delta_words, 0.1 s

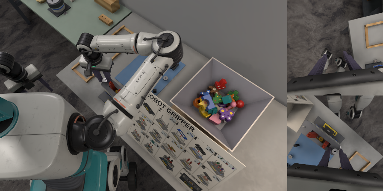R -239 778 454, 0 100 0, -98 0 22, 35. L -537 781 390, 0 100 0, 73 0 69, 70. Base. Camera 900, -6 90 42, 100 7 0

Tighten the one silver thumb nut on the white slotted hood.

R right 0 ccw 28 L right 0 B500500500
